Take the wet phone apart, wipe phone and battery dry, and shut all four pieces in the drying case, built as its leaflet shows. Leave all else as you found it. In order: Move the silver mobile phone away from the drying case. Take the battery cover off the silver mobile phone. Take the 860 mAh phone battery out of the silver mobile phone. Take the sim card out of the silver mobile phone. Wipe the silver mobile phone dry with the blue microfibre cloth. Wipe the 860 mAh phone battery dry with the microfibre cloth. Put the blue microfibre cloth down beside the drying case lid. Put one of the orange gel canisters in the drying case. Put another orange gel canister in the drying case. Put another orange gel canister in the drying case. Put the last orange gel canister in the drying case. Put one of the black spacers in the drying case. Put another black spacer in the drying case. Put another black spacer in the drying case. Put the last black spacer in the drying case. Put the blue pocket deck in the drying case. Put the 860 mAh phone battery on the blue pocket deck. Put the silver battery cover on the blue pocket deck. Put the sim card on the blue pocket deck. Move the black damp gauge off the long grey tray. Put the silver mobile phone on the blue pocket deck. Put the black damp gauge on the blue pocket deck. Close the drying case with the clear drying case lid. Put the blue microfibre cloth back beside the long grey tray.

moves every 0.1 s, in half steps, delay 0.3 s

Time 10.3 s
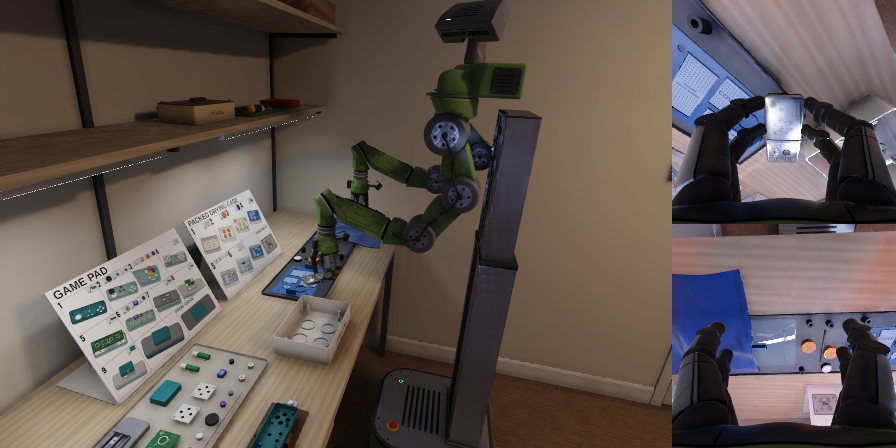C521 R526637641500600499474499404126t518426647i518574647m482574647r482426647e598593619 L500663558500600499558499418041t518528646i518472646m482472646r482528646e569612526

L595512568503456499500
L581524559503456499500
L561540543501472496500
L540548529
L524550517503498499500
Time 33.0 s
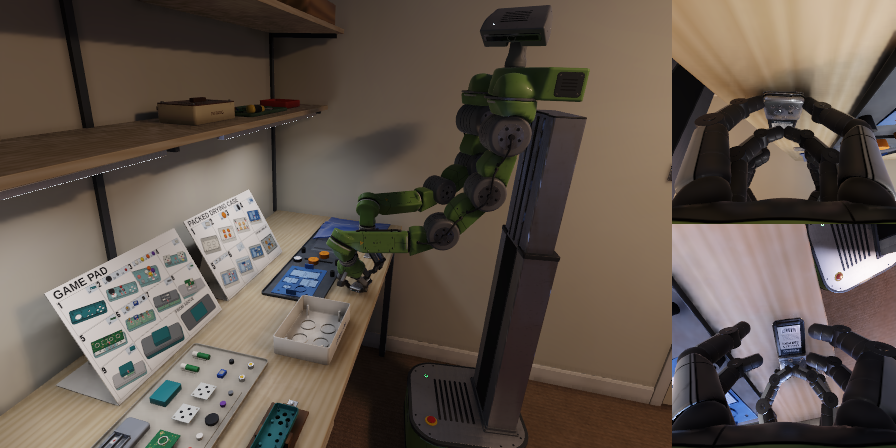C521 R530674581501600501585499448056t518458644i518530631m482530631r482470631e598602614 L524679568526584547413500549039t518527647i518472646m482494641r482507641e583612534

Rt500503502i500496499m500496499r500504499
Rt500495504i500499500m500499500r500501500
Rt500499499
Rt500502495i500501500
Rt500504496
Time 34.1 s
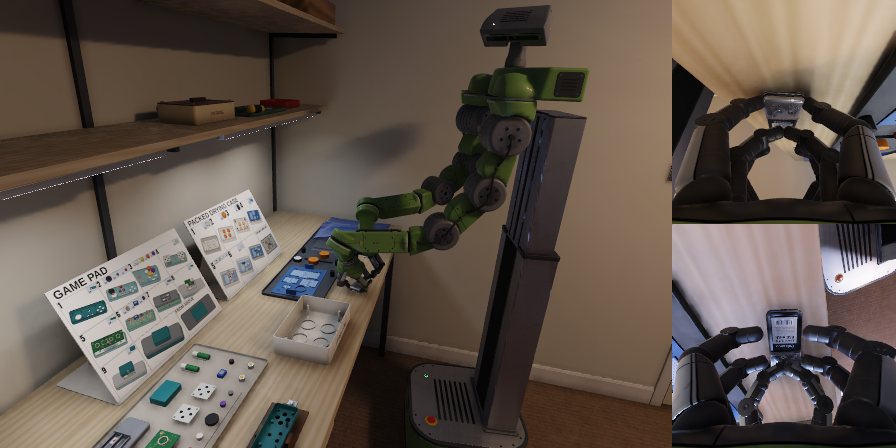C521 R530676579501600500587499450038t518473631i518527630m482527631r482473631e598603614 L524679568526584547413500549039t518527647i518472646m482494641r482507641e583612534

R502514501501498503500
R504530501
R504532501 Lt500481494i499526492r500495498
R501524503 Li499526492
R499514502 Li499526492
R502510501 Li499526492
Li499526492
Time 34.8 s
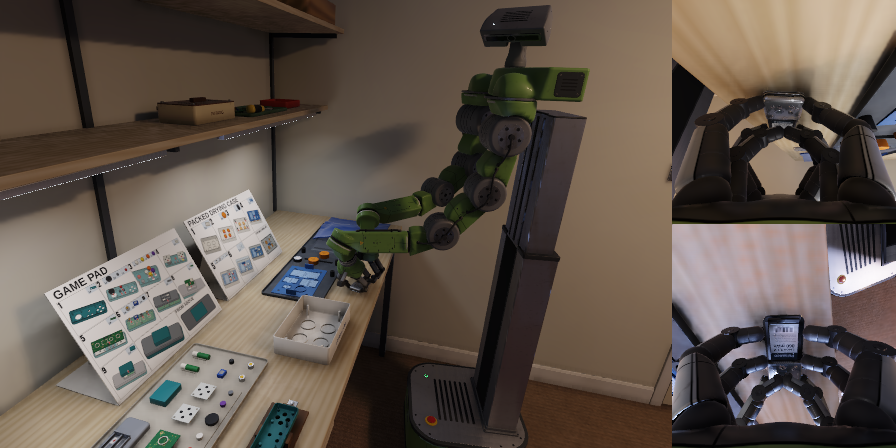C521 R530682579500600501587500451038t518473631i518527630m482527631r482473631e598604614 L524679568526584547413500549039t518527647i518472646m482494641r482506641e583612534

Li499526492
Li499526492
Li499526492
Rt500503500i500497500m500497500r500503500 Li498526492
Rt500508500i500492500m500492500r500508500 Li498526492
Rt500504500i500497500m500497500r500503500 Li498526492
Rt500501499i500497499m500496498r500503498 Li498526492
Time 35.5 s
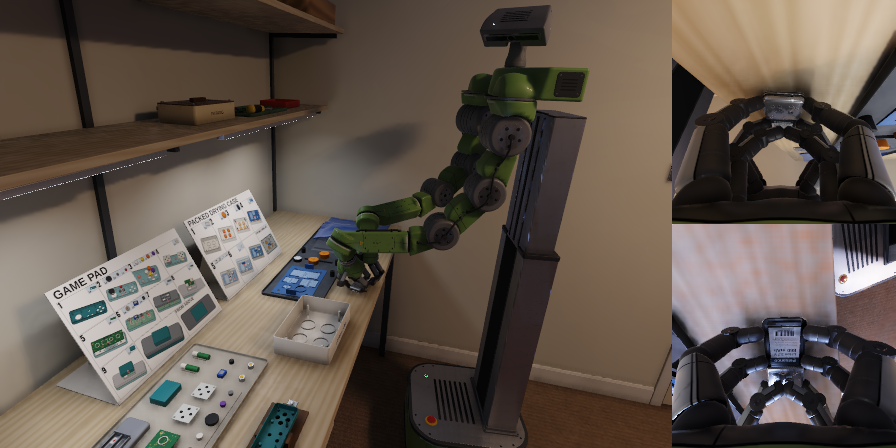C521 R530684579500600500587501451038t518473631i518527630m482527631r482473631e598604614 L524679568526584547413500549039t518527647i518472646m482494641r482506641e583612534

Rt500503497i500493496m500490495r500507496 Li498526492
Rt500507495i500488493m500485492r500513493 Li498526492
Rt500507496i500489494r500512494 Li498526492
Rt500506497i500490495r500511495 Li498526492
Rm500489495 Li498526492
Li498527492
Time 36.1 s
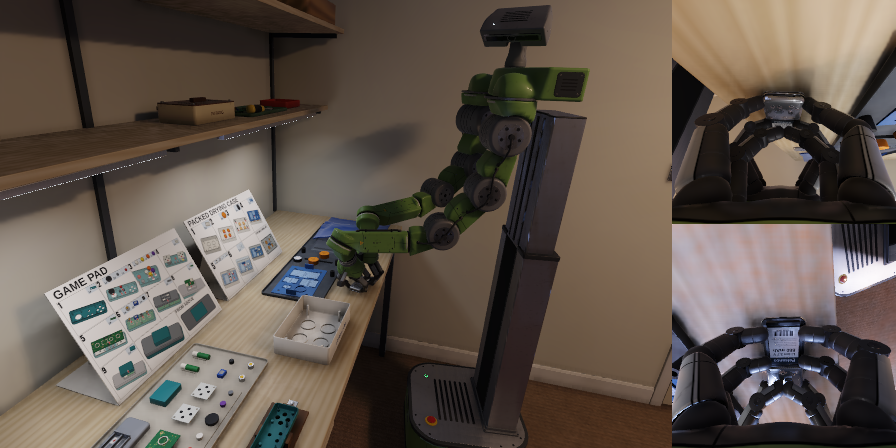C521 R530683579500600500587500451028t518478629i518522629m482522629r482478629e598604614 L524679568526584547413500549039t518527647i518472646m482494641r482506641e583612534

Li498527492
Li498526492
R502496501 Li498526491
R502492501 Li498526491
R501486503 Li498526491
R503482503 Li498526491
R506476506 Li498526491
R507470509 Li498526491
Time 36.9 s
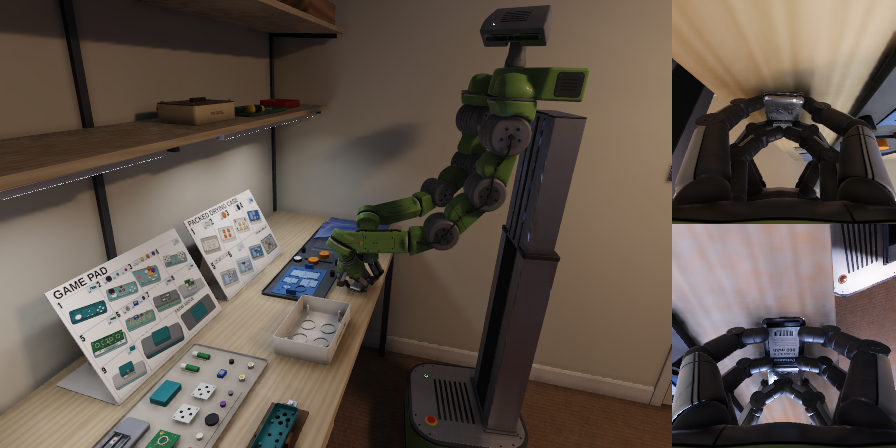C521 R530682579500600501587500451027t518478629i518521629m482521629r482479629e598604614 L524679568526584547413500549039t518527647i518472647m482494641r482506641e583612534

R505474508 Li498526491
R504482506 Li498526491
Li498526491
R501496503 Li498526491
Li498526491
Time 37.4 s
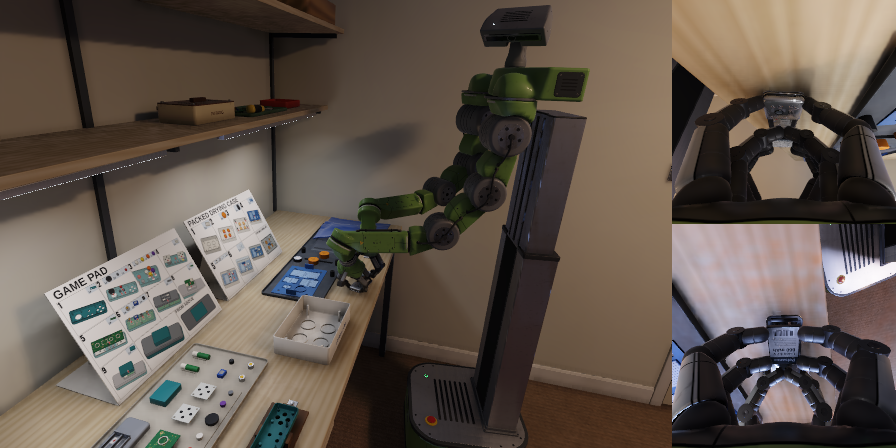C521 R532676581500600500587501451027t518478629i518521629m482521629r482478629e600604615 L524679568526584547413500549039t518527647i518472647m482494641r482506641e583612534

Li498526491
R502500505i500490496m500490496r500511495e497494501 Lt500486496i498520495m500503499r500496499
R510504531e512498515 Lt500495499i499507499m500501500r500499500e497496501
R518510562 Lt500501500i500499500m500499500r500501500
R525518590 Lt500501500i500499500m500499500r500501500
R526518599 Lt500502500i500498500m500498500r500502500
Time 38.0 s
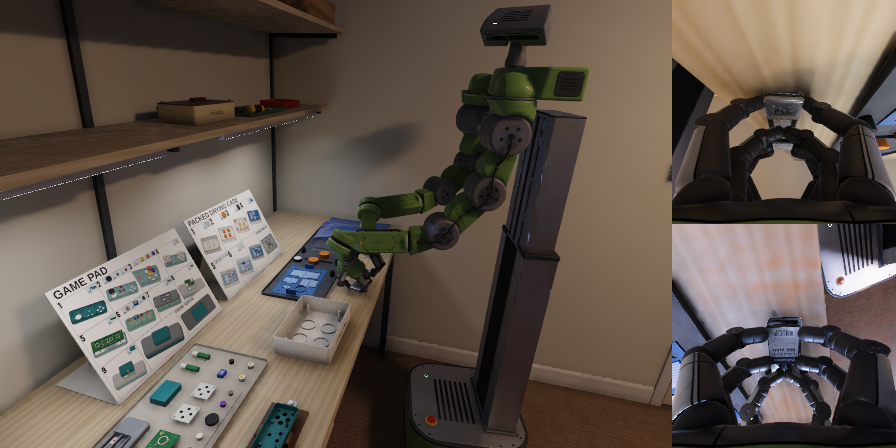C521 R532676583500600500587501451028t518478629i518522629m482522629r482478629e601603616 L524679568527584547413500549040t518527647i518471647m482494641r482507641e583612534

R522526576 Lt500502500i500498500m500498500r500503500
R514532543 L502496501t500505500i500494500m500491502r500509502
R507528517 L502480501t500511500i500488500m500477504r500522504
R502516505 L503464503497500501500t500511499i500488499m500474504r500525504
R502506501 L513456522487500508500t500506500i500494500m500479503r500521503
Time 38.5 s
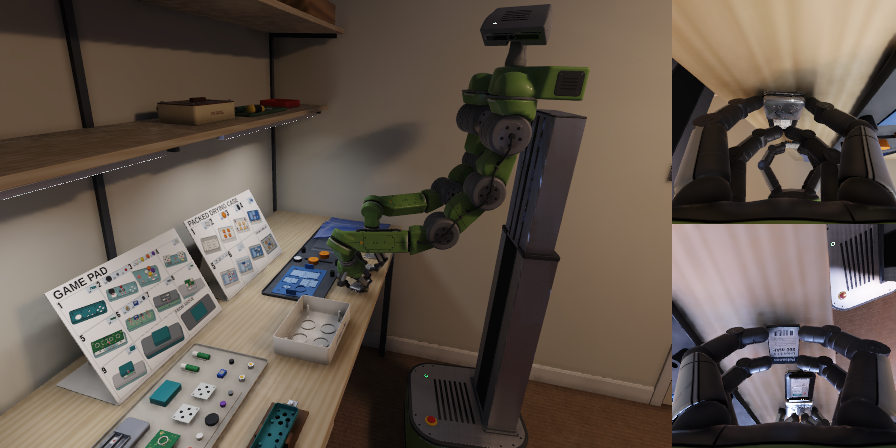C521 R537683603500600500587500451028t518478629i518522629m482522630r482478629e610607624 L524679568527584547413500549047t518531647i518468647m482490642r482511642e583612534

L525456543476500515500t501500500i500499500m500488502
L533466556470500517500t500498500i500503500m500494501r500506501
L530476558469500516500t500499500r500503500
L524486547474500514500m500498500r500502500
L514492531484500509500
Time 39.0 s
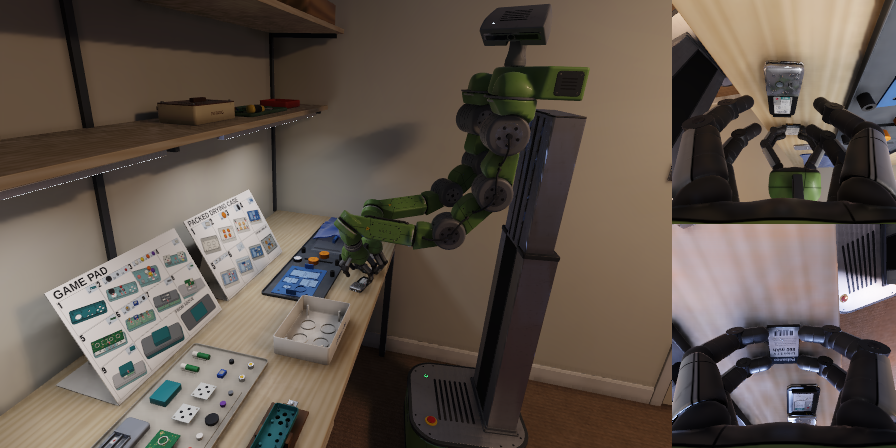C521 R537685604500600500587500451028t518478629i518522629m482522630r482478630e610607625 L528669575518592534413499548064t519539647i518459647m482463647r482537646e592613538

L508496513494500504500
R501500498
hold
hold
hold
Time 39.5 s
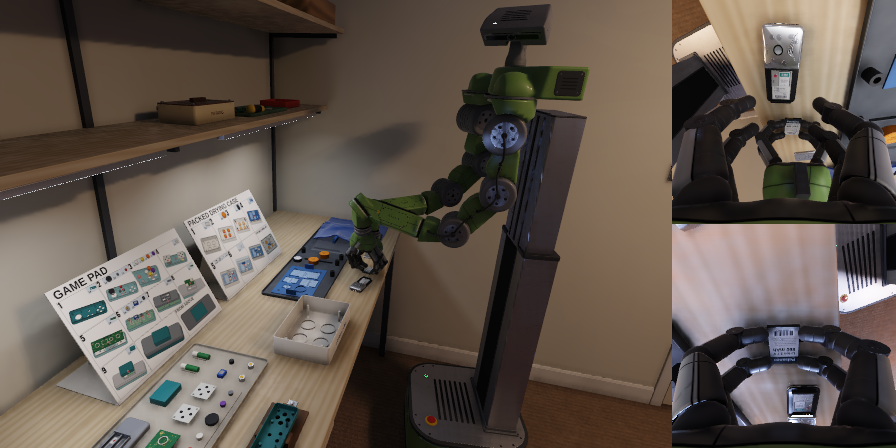C521 R537685604500600500587500451028t518478630i518522629m482522630r482478630e610607624 L531667582511597521412499548063t518539647i518461646m482461647r482538646e596613541

hold
R502498501t500503499i500494498m500495498r500506498 Lt500494500i500506500m500506500r500494500
Rt500500499i500499500m500499500r500501500 Lt500489500i500511500m500511500r500489500
Rt500499500i500501500m500501500r500499500 Lt500488500i500512500m500512500r500488500
Rt500498500i500502500m500502500r500498500 L502502501t500488500i500512500m500512500r500488500
Rt500497500i500503500m500503500r500497500 L502514501t500487500i500512500m500512500r500488500
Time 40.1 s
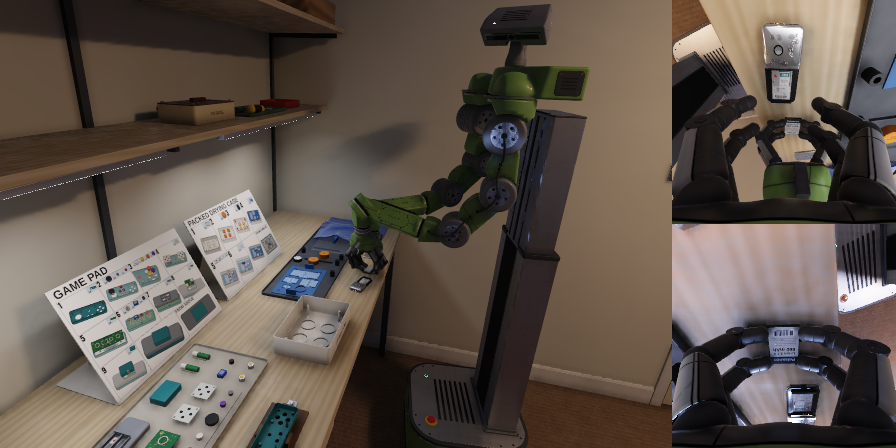C521 R537685604500600500587500451028t518478630i518522629m482522630r482478630e610607624 L531667582511597522412499548053t518534647i518465646m482466647r482534647e596613541

R502492501t500495500i500505500m500505500r500495500 L502524501498502499500t500487500i500512500m500512500r500488500
R508470503t500496501i500504501 L503524499t500488500i500512500m500513500r500488500
R517442511i500503501r500497501 L502514501t500494500i500507500m500506500r500495500
R539420522m500502501 L503508499t500496500i500505500m500506500r500495500
R558408534 Lt500497499i500503499m500504499r500496499
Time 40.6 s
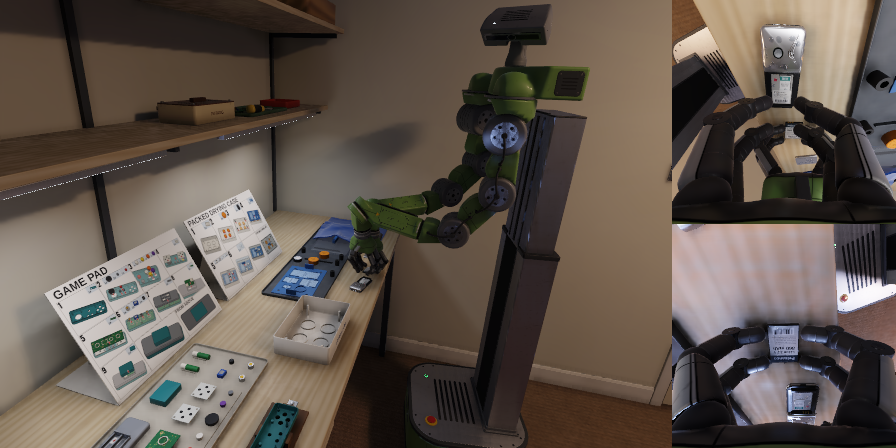C521 R538682604500600500587501451037t518473630i518526630m482526630r482474630e611607625 L531671582512597521413500549016t518514647i518483647m482484647r482516647e595614541

R562412535i500501500 Lt500493497i500509496m500510496r500490496
R554424532 Lt500499499i500502499m500502499r500498499
R538446524e531472509 Lt500502501i500500501m500499501r500501501e498502499
R524464515
R512482507
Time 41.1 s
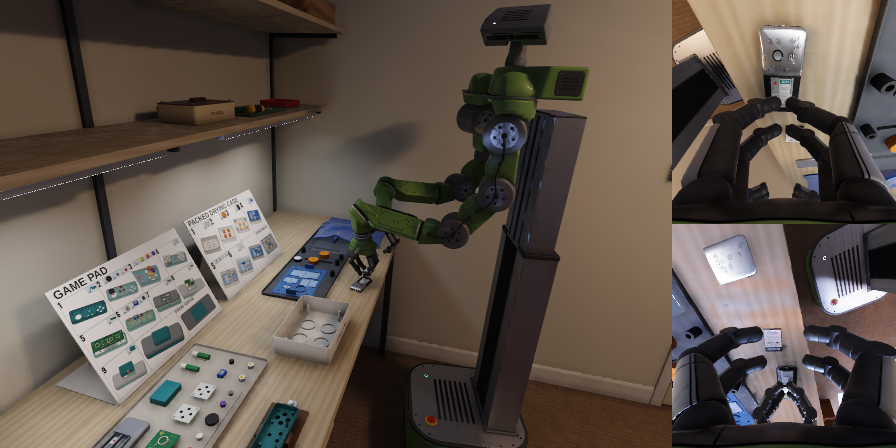C521 R550661611498600500587501451040t518472630i518528630m482528631r482472631e626602629 L531672582512597521413500549000t518507645i518492644m482493645r482508644e595614541

R506494502 Lm500499500
hold
hold
hold
hold
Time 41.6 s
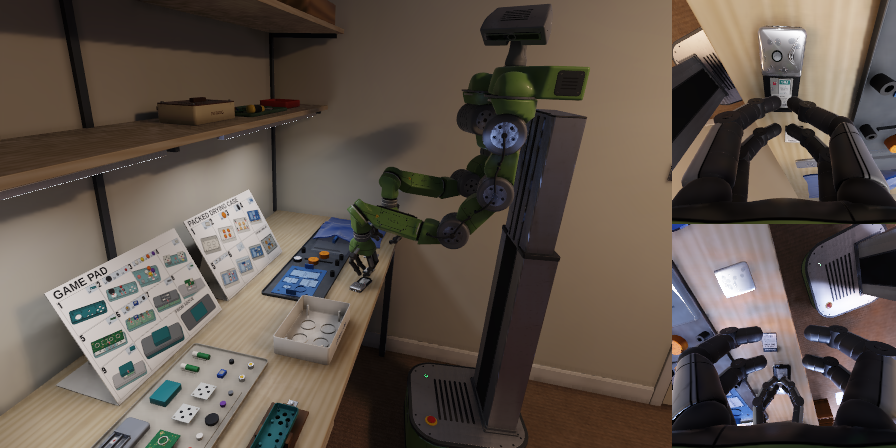C521 R553656614500600500587501451040t518472630i518528630m482528631r482472631e629599630 L531673582512597521413500549006t518510647i518489646m482490646r482511646e595614541

L504498499
hold
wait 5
L500514500
L500528500
L500528500502502501500
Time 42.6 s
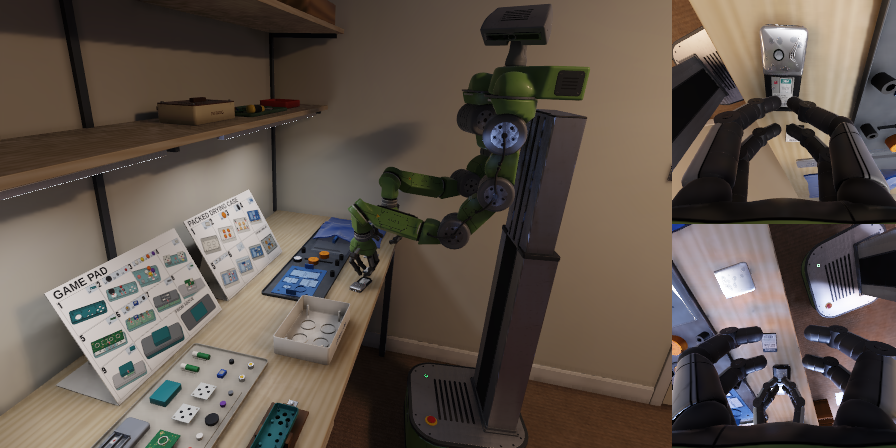C521 R553656614500600500587501451040t518472630i518528630m482528631r482472631e629599630 L531672582512597521413500549006t518510647i518489646m482490646r482511646e596614541

L502520501
L502512501
L503506499
hold
hold
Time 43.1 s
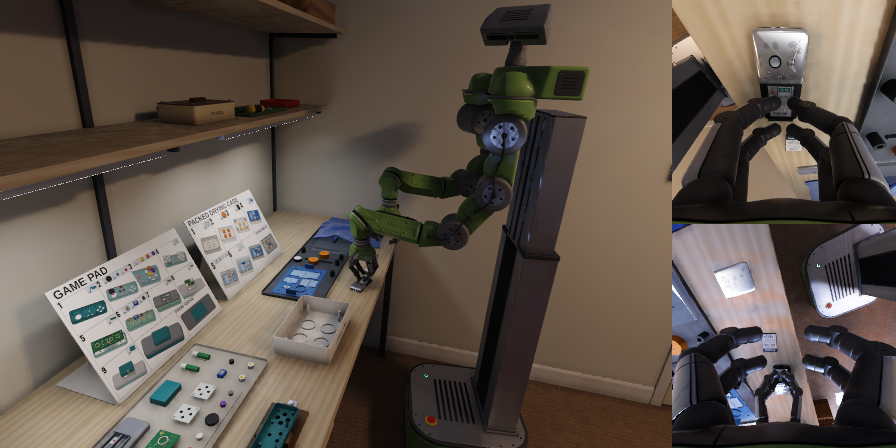C521 R553656614500600500587501451040t518472630i518528630m482528631r482472631e629599630 L531678582512597522413500550005t518510646i518489646m482490646r482511646e595615541

L503504499
Lt501502500
Lt501498500i500502500m500502500r500497500
Lt500496501i500505500m500505500r500495500
L503500497t500497501
Lt500496500i500500499m500505500r500495500
L503500499t500497498i500505498m500505498r500495498
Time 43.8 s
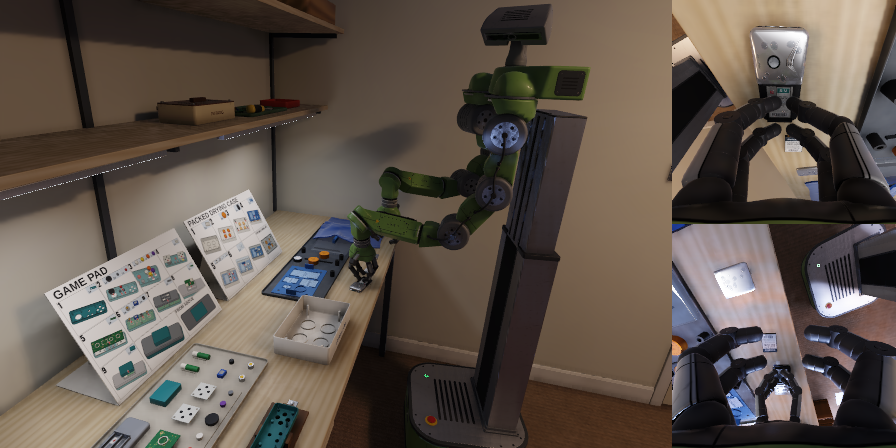C521 R553656614500600500587501451040t518472630i518528630m482528631r482472631e628599630 L531678582511597522413499550003t518508646i518489647m482491647r482509647e595615541

Lt500494497i500510496m500510496r500490496
Lt500491496i500515494m500514493r500486493
Lt500491496
L502500501
Lt500493497i500510496m500508496r500491496
Lt500494497i500509496m500507496r500493496
Lt500493496i500511495m500509495r500491495
L502498501t500492496i500513495m500511495r500489495
L502494501t500491496i500514494m500512495r500488495
L502490501t500492496i500512494m500510495r500489495
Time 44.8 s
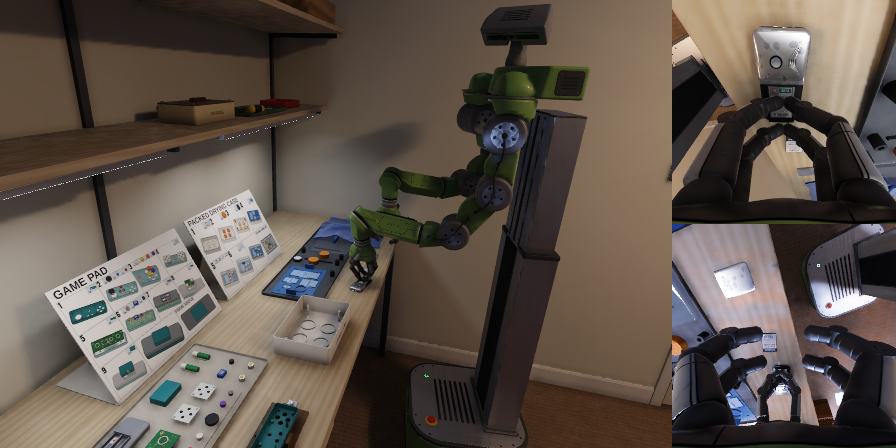C521 R553656614500600500587501451040t518472630i518528630m482528631r482472631e628599630 L531678582512597521413500550000t518507647i518492647m482494646r482506646e596615541

L501484498t500495498i500508496m500506497r500493497
L501478498t500496498i500507497m500505498r500495498
L502474501
L502478501
L502486501
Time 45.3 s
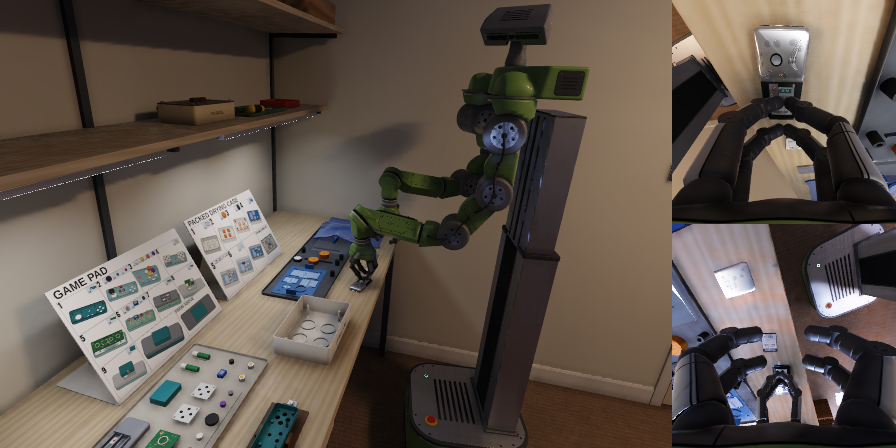C521 R553656614500600500587501451040t518472630i518528630m482528631r482472631e629599630 L531676582512597521413499550000t518507647i518492647m482494646r482506646e596615541

hold
hold
hold
L497496473500488500500
L491494443500478500500
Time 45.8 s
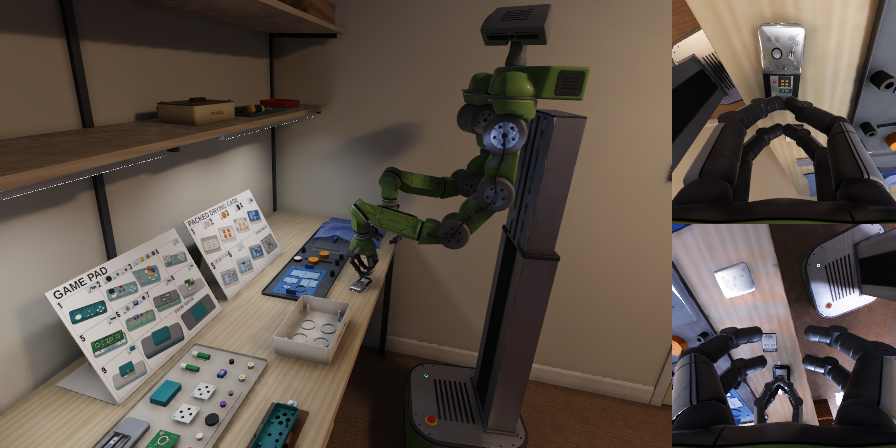C521 R553656614500600500587501451040t518472630i518528630m482528631r482472631e629599630 L531672582512597521413499550000t518507646i518492647m482493646r482506646e596614541

L486500416500468500500
L483506400500460500500
L482508391498456499500t500494498i500508497m500507497r500493497
L482510389498456499500i500509496m500509496r500492496
L479510393497456501500t500493497i500511495m500510496r500490496
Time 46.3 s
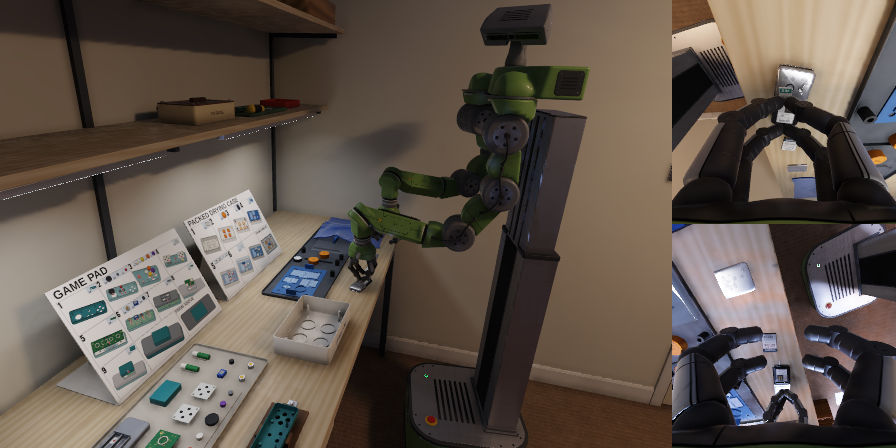C521 R553656614500600500587501451040t518472630i518528630m482528631r482472631e629599630 L528672566507597524404500530000t518507646i518492647m482493646r482506646e599615536

L482512402497458501500t500492496i500512494m500511495r500489495
L487520429497470501500t500491495i500514493m500512494r500488494
L493528459499486502500m500513494
L499524485
L501514496r500488494
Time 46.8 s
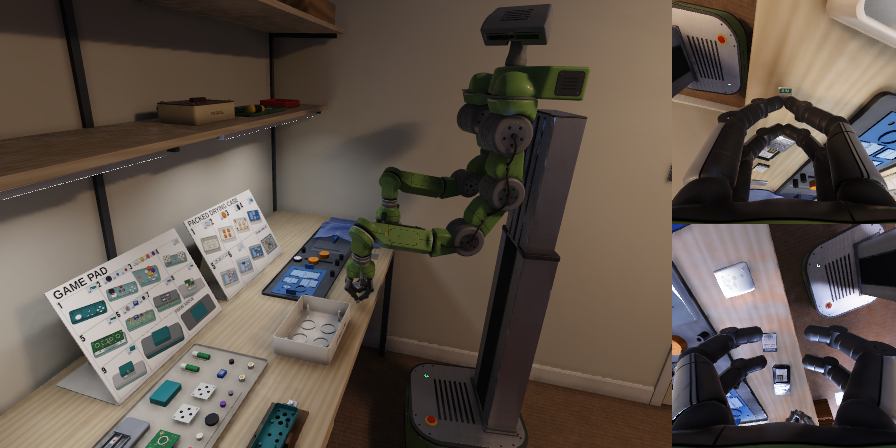C521 R553656613500600500587501451040t518472630i518528630m482528631r482472631e629599630 L522676540498597525400500494000t518507647i518492647m482494646r482505646e600616531

L502506501498500499500t500492496i500512494m500511495r500490495
Lt500495498i500508496m500507497r500494497
Li500507497m500505498r500495498
hold
Lt500495498
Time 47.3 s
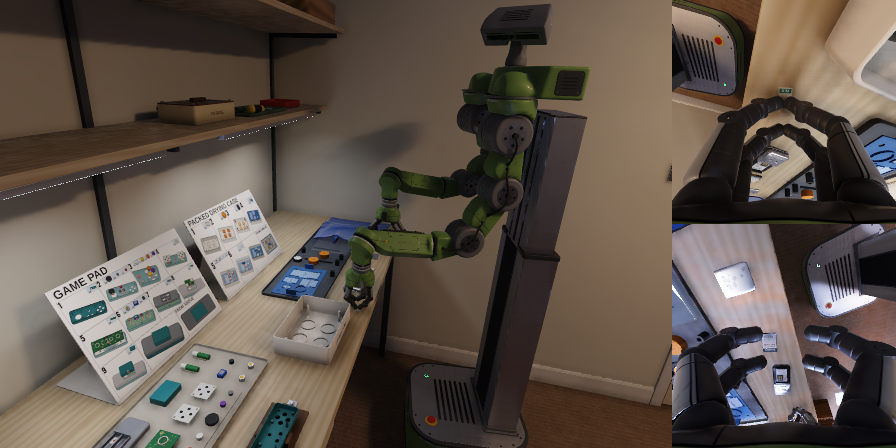C521 R553656614500600501587501451040t518472630i518528630m482528631r482472631e629599630 L522680538498597524400500492000t518507646i518492647m482494646r482506646e600616531

Rt500495506i500505506m500505506r500494506
Rt500484513i500520514m500519514r500480514
Rt500467516i500535516m500535516r500465516
Rt500465510i500539509m500539509r500462509
Rt500474504i500526503
Rt500485499i500513499m500513499r500487499
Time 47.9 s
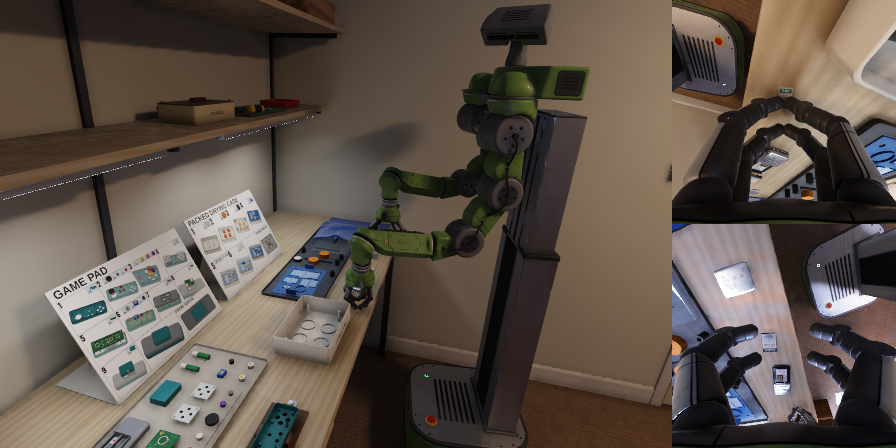C521 R553656613500600501587501451076t518455644i518547644m482547644r482453644e629599630 L522680538498597524400500492000t518507647i518492647m482494646r482506646e600616531

hold
Ri500501500
Rt500505500i500497500m500497500r500504500 Lm500505498r500495498
Rt500511500i500491500m500491500r500510500 L502498501t500498499i500503499m500501499r500498499
Rt500512500i500488500m500488500r500512500 L502496501t500503500i500498500m500495500r500505500
Rt500510500i500489500m500489500r500511500 Lt500507500i500494500m500492500r500509500
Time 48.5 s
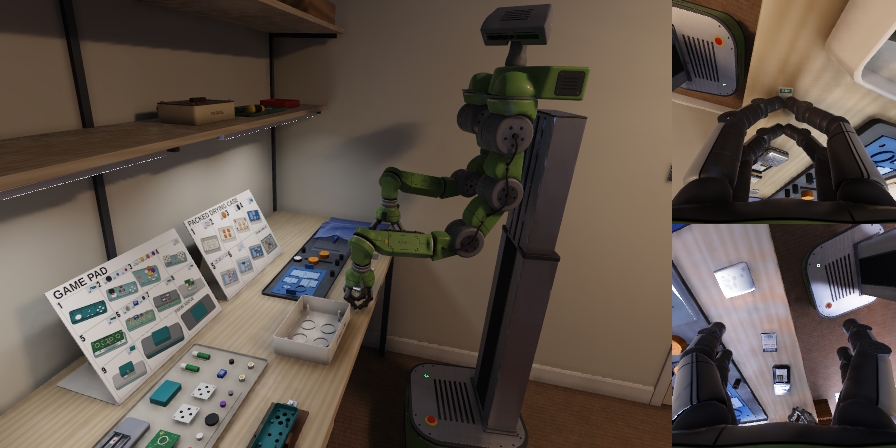C521 R553656613500600501587501451126t518427647i518574647m482574647r482427647e629599630 L522680538498597524400500492000t518507647i518492647m482494646r482506646e600616531

R500498506t500506500i500489500m500489500r500512500 Lt500507500i500493500m500492500
R487500531t500505500i500488500m500489500r500512500
R469500561t500504500i500488500m500489500r500512500 L502494501m500498500r500502500
R455500588t500505500i500488500m500489500r500512500 L500466500i500499500
R448500604500500500500t500507500i500488500m500489500r500512500 L500434500
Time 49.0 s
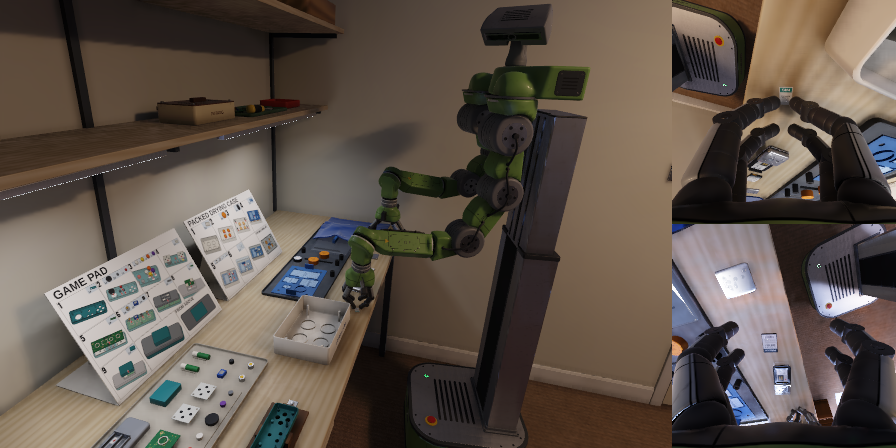C521 R552656616500600500587501451097t518443647i518556647m482556647r482446647e628599630 L522680538498597524400500492012t518514646i518486647m482486646r482514646e600616531

R449500613t500508500i500490500m500489500r500505500 L500410500
R452500615t500509500i500495500m500495500r500505500 L502406501500500500500
R458500617t500509500i500497500m500495500r500504500 L502422501
R464500619t500509500i500498500 L502448501
R469498621t500501499i500492499m500492499r500507499 L502474501
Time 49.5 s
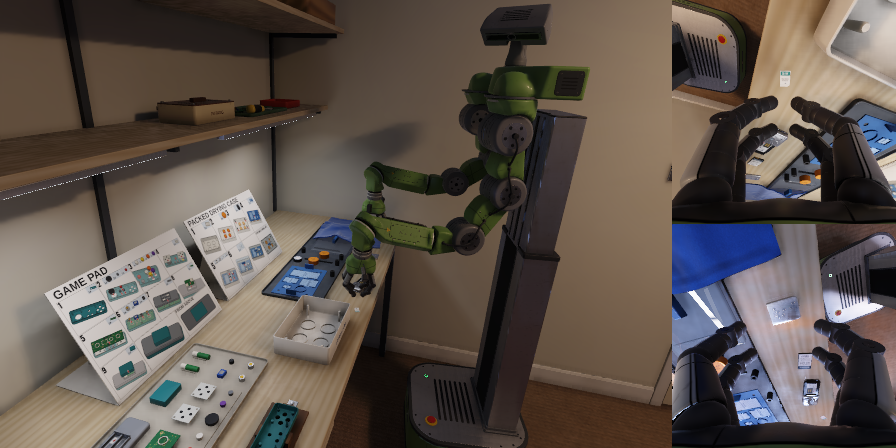C521 R539657642500600499587499451071t518453647i518540647m482541647r482458647e615598633 L522663538497597524400499492013t518515646i518485647m482485646r482515646e600613531

R476500621t500501500i500499500m500499500r500501500
R479500622t500502500
R479500622
R479498622
R480500620502502501500
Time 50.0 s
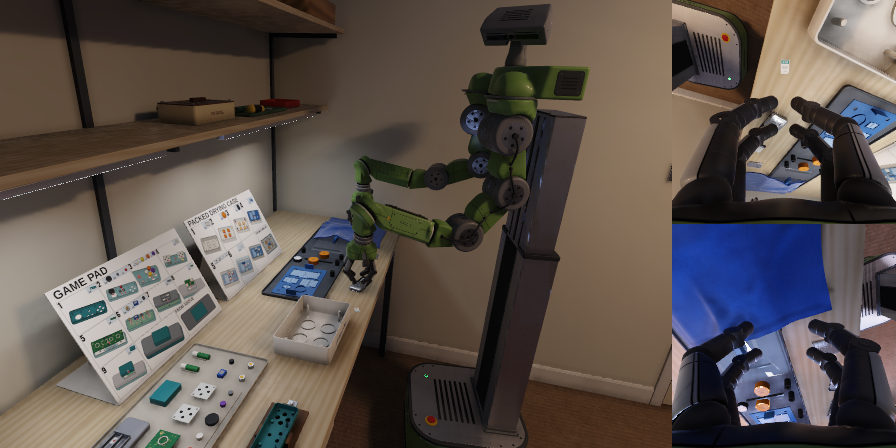C521 R531657674500600499587499451061t518460647i518537647m482537647r482463647e601595643 L522656538498597524400500492013t518515646i518485647m482485646r482515646e599612531

R484504605
R487508584
R493514549
R498516518
R502512501
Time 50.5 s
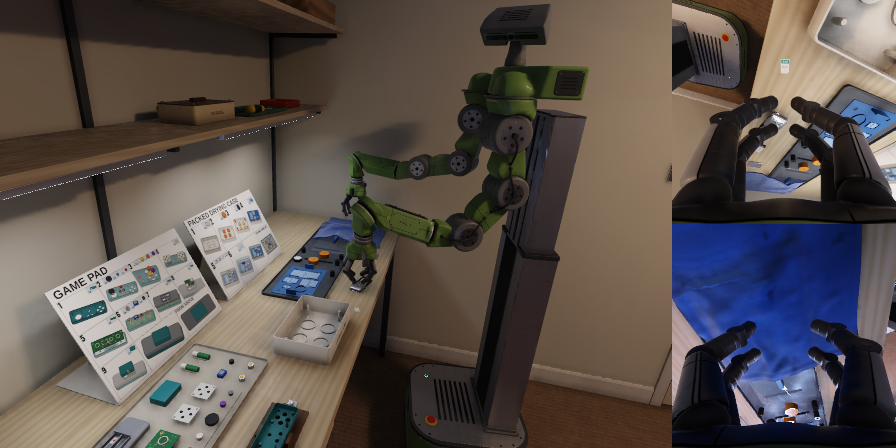C521 R526659703501600499587499450060t518462647i518538647m482538647r482463647e589589660 L522656539498597524400500492013t518515646i518485647m482485646r482515646e599611531

hold
hold
hold
R501498498
hold
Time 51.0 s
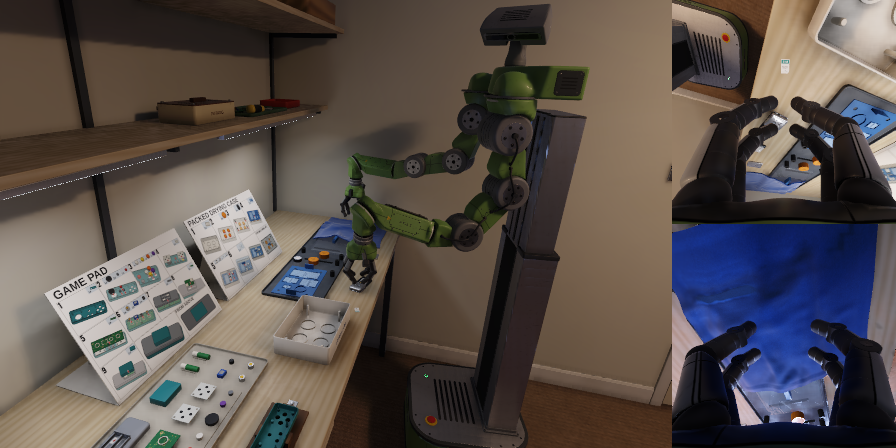C521 R525661706500600500587500450060t518462647i518538647m482538647r482463647e588589661 L522656538498597524400500492013t518515646i518485647m482485646r482515646e599611531

hold
hold
L503498499
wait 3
R497506484500492500500
R491514467500486500500
R487522455500480500500
R483526452499478502500
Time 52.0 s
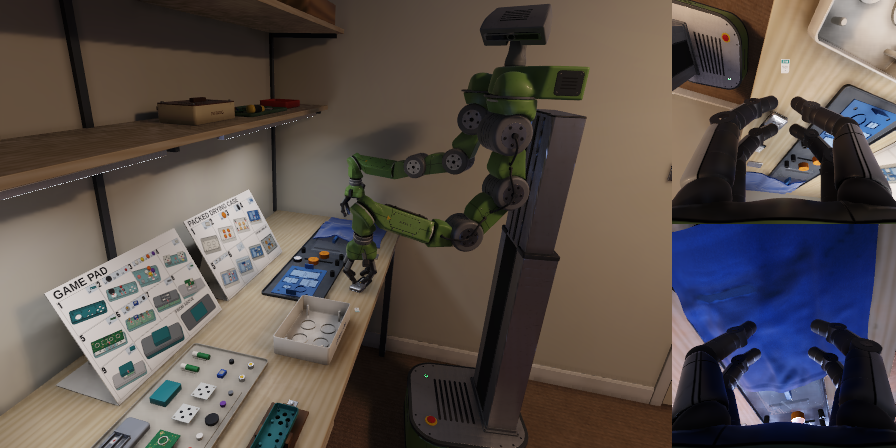C521 R525662705500600500588500452060t518462647i518538647m482538647r482463647e588589661 L522656539498597524400500492013t518515646i518485647m482485646r482515646e599611531

R483530447499476502500
R484530450499476502500
R489530464500484500500
R494530481500490500500
R499526491
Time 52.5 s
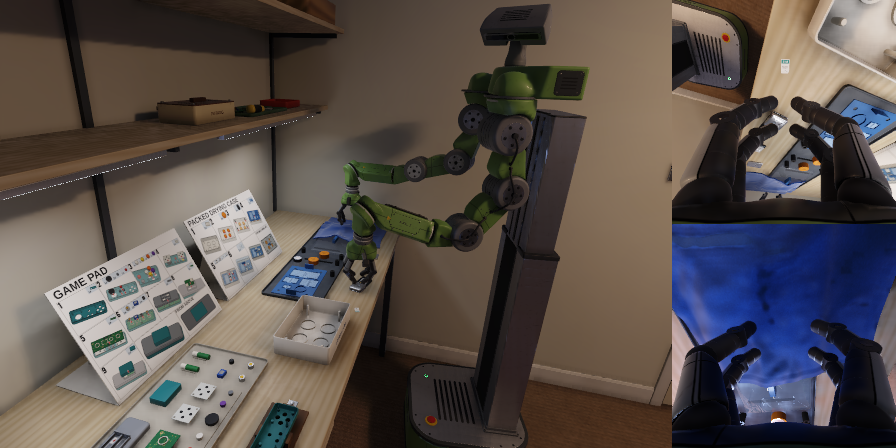C521 R520669692500600500595500470060t518462647i518538647m482538647r482463647e587593655 L522656538498597524400500492013t518515646i518485647m482485646r482515646e599611531

R501522496
R502516501
R503510499
R503504499
hold
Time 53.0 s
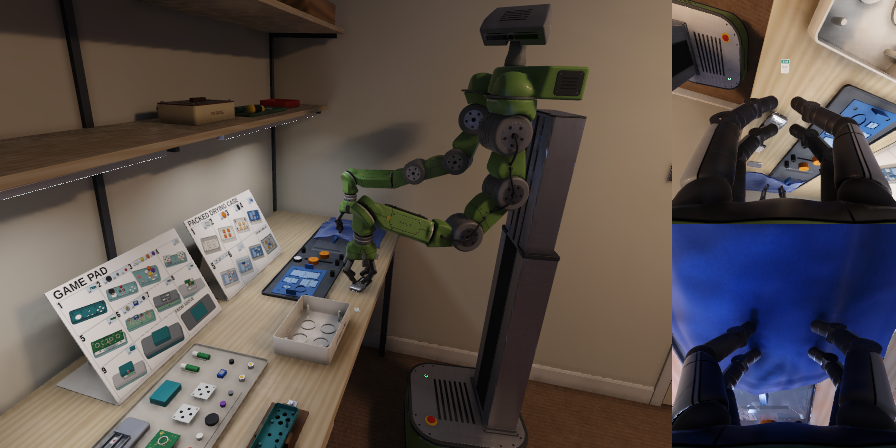C521 R519676690500600500597500475060t518462647i518538647m482538647r482463647e585594655 L522656539498597524400500492013t518515646i518485647m482485646r482515646e599611531

Rr500499500
hold
Rt500503500i500497500m500497500r500503500
Rt500509500i500492500m500491500r500509500
Rt500512500i500488500m500488500r500512500
Rt500512500i500488500m500488500r500512500
Rt500513500i500488500m500487500r500512500
Rt500513500i500487500m500487500r500513500
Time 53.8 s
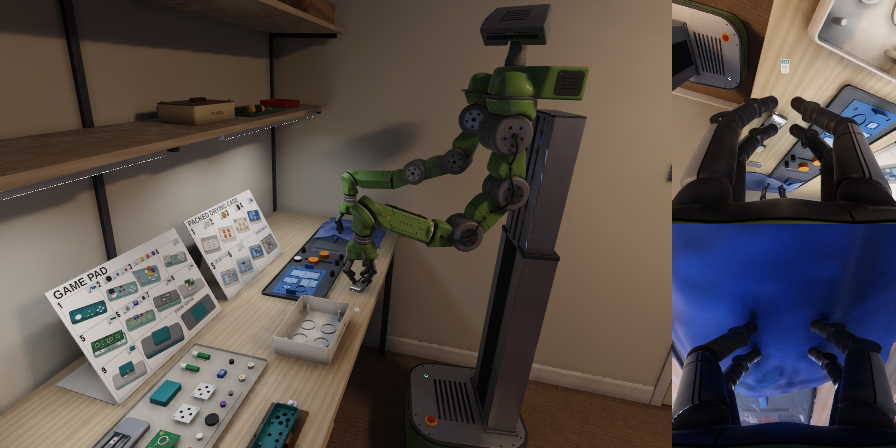C521 R519677690500600500597500475052t518467647i518535647m482534647r482466647e585594655 L522656538498597524400500492013t518515646i518485647m482485646r482515646e599611531

Rt500513500i500487500m500487500r500513500
Rt500506499i500487499m500492499r500511499
Rt500506499i500493499m500493499r500506499
Rt500502499i500498499m500498499r500502499
Rt500512495i500485493m500483493r500516493
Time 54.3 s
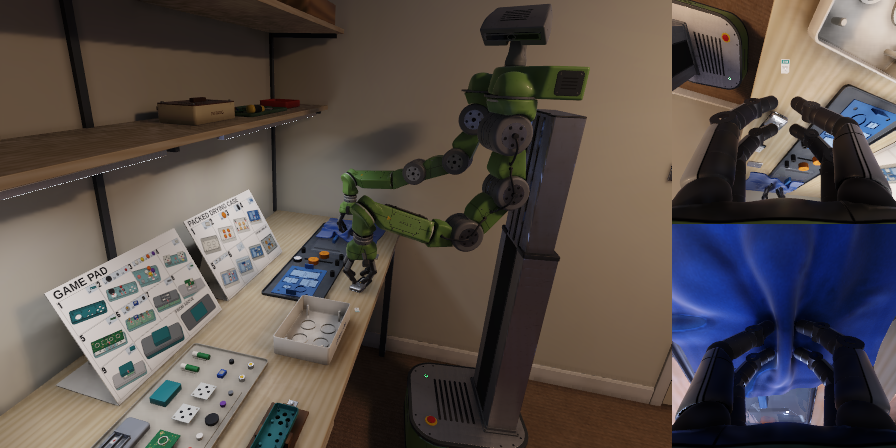C521 R519677690500600500597500474016t518486647i518518647m482516647r482484647e585594655 L522656538498597524400500492013t518515646i518485647m482485646r482515646e599611531

Rt500521489i500471484m500470484r500529484
Rt500523487i500468480m500468480r500532480
Rt500520489i500472483m500472483r500528483
Rt500518491i500474486m500474486r500525486
Rt500516492i500476487m500476487r500524487
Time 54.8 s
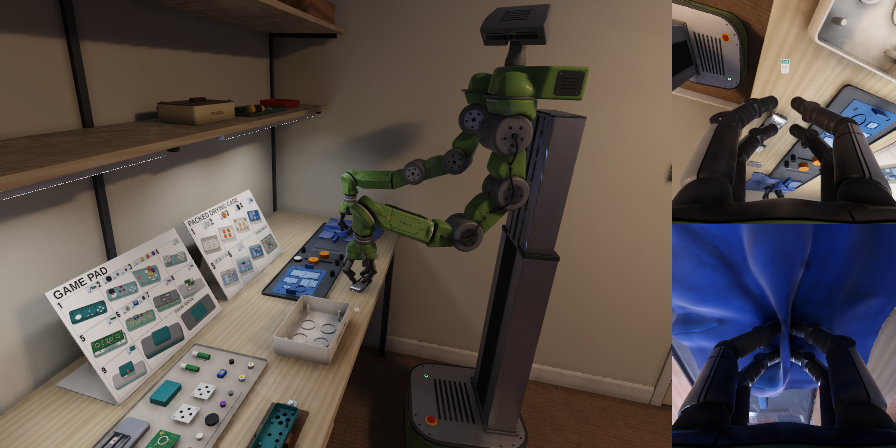C521 R519677690500600500597500474002t518492645i518510645m482509645r482492645e585594655 L522656538498597524400500492013t518515646i518485647m482485646r482515646e599611531

Ri500477488m500477488r500522488
Rt500515493i500478489m500478489r500521489
Rt500514493i500479489m500479489
Ri500480490m500480490r500520490
hold
Rt500513494i500481491m500481491r500519491
Rt500512494m500482491r500518491
Ri500482491
R503496499t500514493i500479489m500479489r500521489
R503478499t500523486i500467479m500467479r500532479
R503456499t500527483i500462473m500462473r500538473
R503436499i500462473
R504424499502500501500t500527483i500462473m500462473
R506414502504500506500
R509410503508500513500
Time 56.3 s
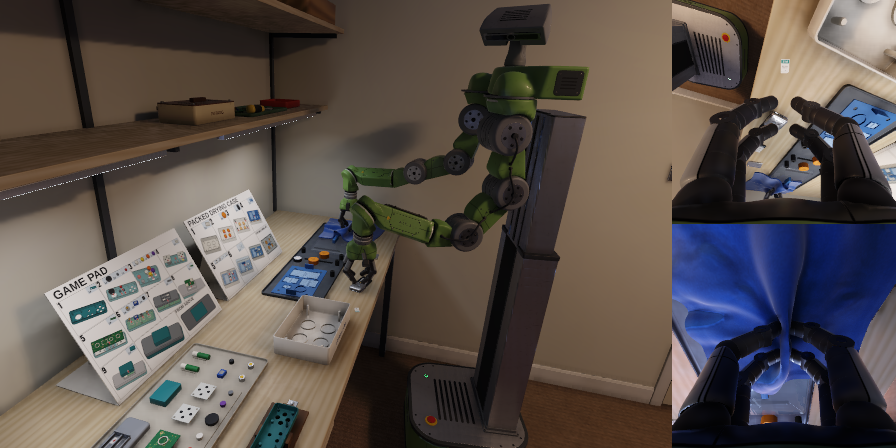C521 R519669689500600500597500474001t518493645i518510645m482509645r482492645e587593654 L522656539498597524400500492013t518515646i518485647m482485646r482515646e599611531

R515406505513500522500
R521400507518500528500
R522398510520500533500
R522398510520500533500r500538473
R520400509521500531500m500462473
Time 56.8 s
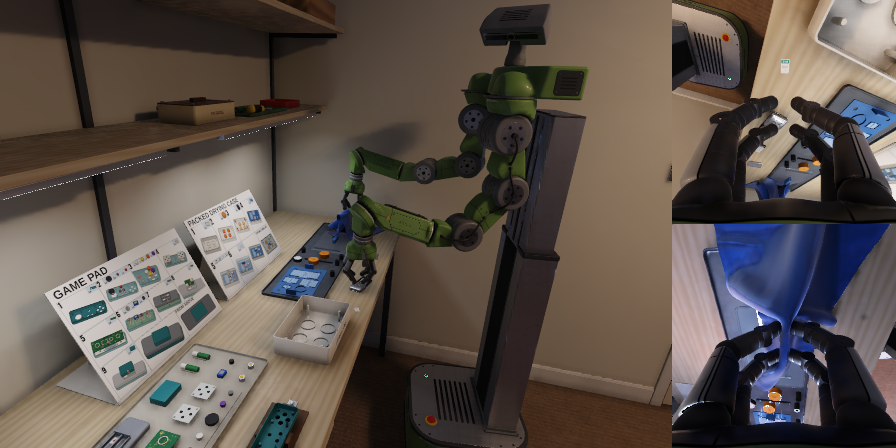C521 R522645691484598510595518475001t518493645i518510645m482508645r482492645e599593648 L522656539498597524400500492013t518515646i518485647m482485646r482515646e599611531

R517402511521500531500
R517408511519500530500
R516420508516500525500
R513442505512500519500
R509460503508500513500r500539472
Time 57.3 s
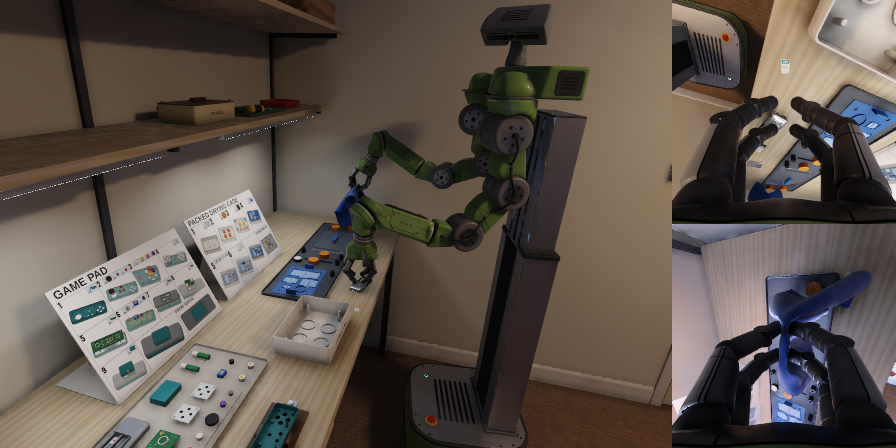C521 R526619694457586527585548481001t518492645i518509644m482508644r482491645e614595641 L522656538498597524400500492013t518515646i518485647m482485646r482515646e599611531

R506480502
hold
R502498501
hold
hold
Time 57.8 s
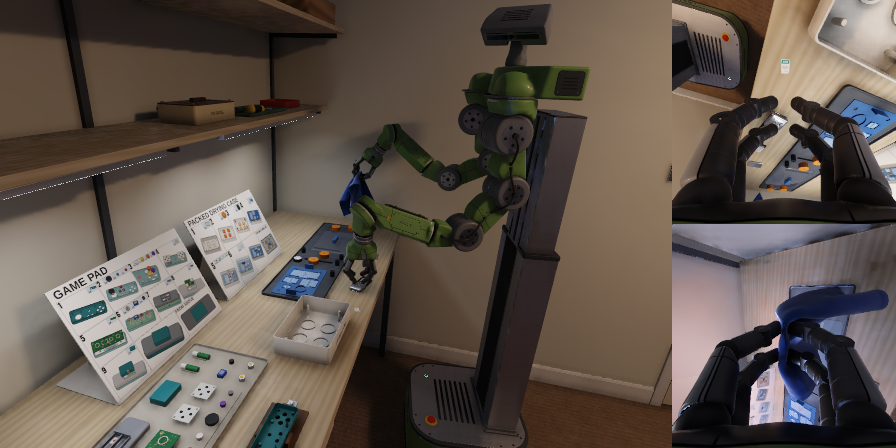C521 R527610695449580532580558485001t518492645i518509644m482508644r482491645e617595639 L522656538498597524400500492013t518515646i518485647m482485646r482515646e599611531

hold
hold
hold
hold
hold
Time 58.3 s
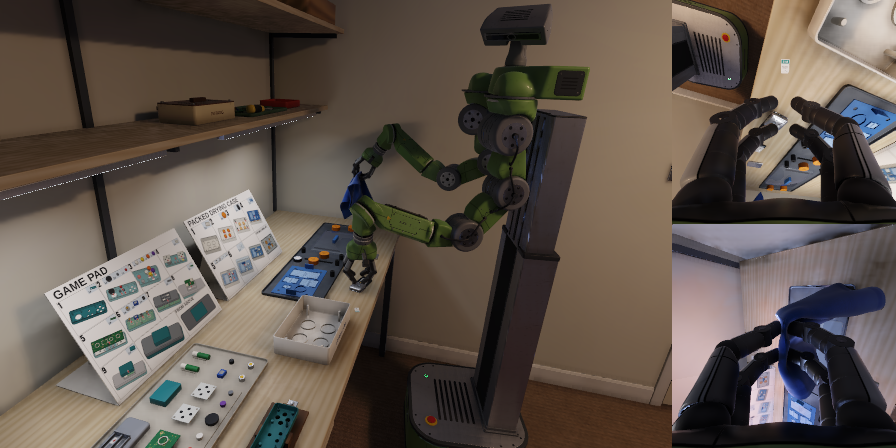C521 R527610695449580532580558485001t518492645i518509644m482508644r482491645e617595639 L522656538498597524400500492013t518515646i518485647m482485646r482515646e599611531

hold
hold
hold
hold
hold
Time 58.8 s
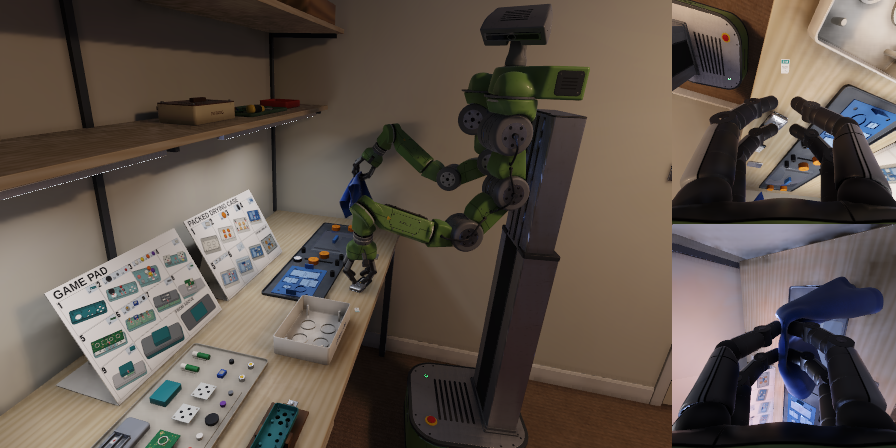C521 R527610695449580532580558485001t518492645i518509644m482508644r482491645e617595639 L522656538498597524400500492013t518515646i518485647m482485646r482515646e599611531

hold
hold
hold
hold
hold
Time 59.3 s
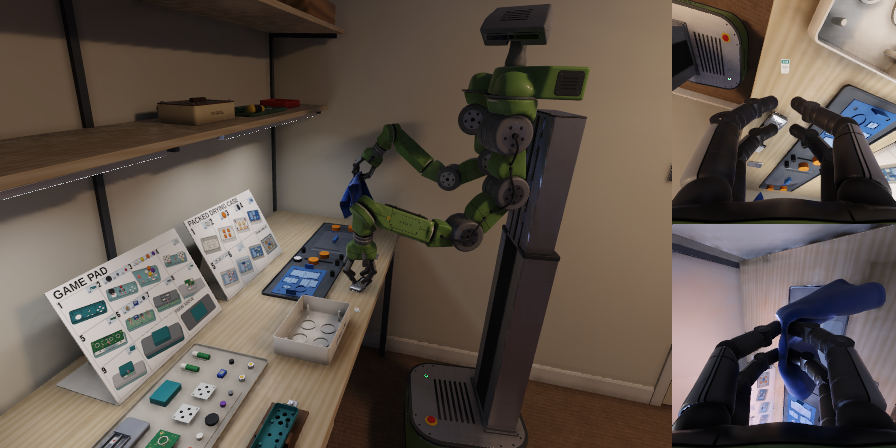C521 R527610695449580532580558485001t518492645i518509644m482508644r482491645e617595639 L522656538498597524400500492013t518515646i518485647m482485646r482515646e599611531

hold
hold
hold
hold
hold
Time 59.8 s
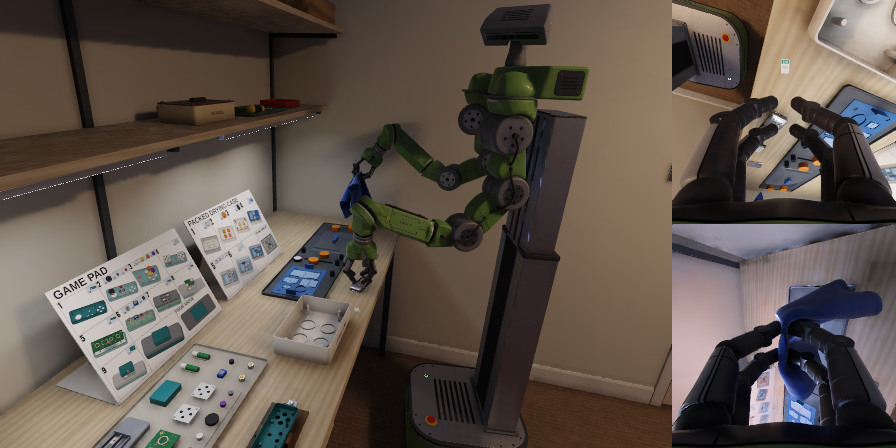C521 R527610695449580532580558485001t518492645i518509644m482508644r482491645e617595639 L522656538498597524400500492013t518515646i518485647m482485646r482515646e599611531

hold
hold
hold
hold
hold
